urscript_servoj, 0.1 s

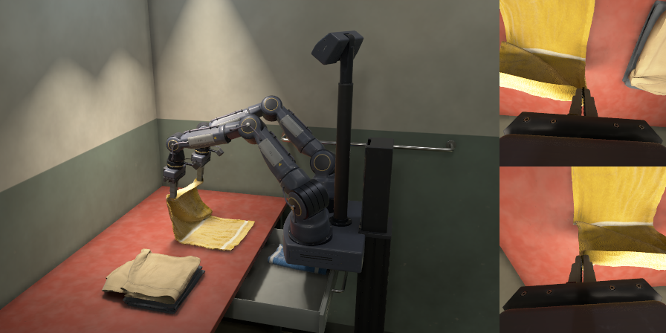R joints 6 49 21 67 -41 66 23, 625 -187 1024, 14 0 -99, 0 100 0, 3. L joints -41 67 -59 57 33 70 -2, 636 69 1041, 14 0 -99, 0 100 0, 4. Torso joints 582. Base. Camera -194 1737 1768, 27 -91 -32, -96 -28 -2
servoj([0.0980, 0.8514, 0.3715, 1.1693, -0.7095, 1.1577, 0.4084]) # right
rq_move(249) # right
servoj([-0.7087, 1.1607, -1.0243, 0.9956, 0.5749, 1.2181, -0.0370]) # left
rq_move(247) # left
set_torso([0.582])
set_base([0.000, 0.000, 0.0000])

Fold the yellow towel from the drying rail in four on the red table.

servoj([0.0964, 0.8586, 0.3620, 1.1867, -0.7205, 1.1234, 0.4220]) # right
rq_move(254) # right
servoj([-0.6949, 1.1761, -1.0123, 0.9972, 0.5775, 1.1883, -0.0408]) # left
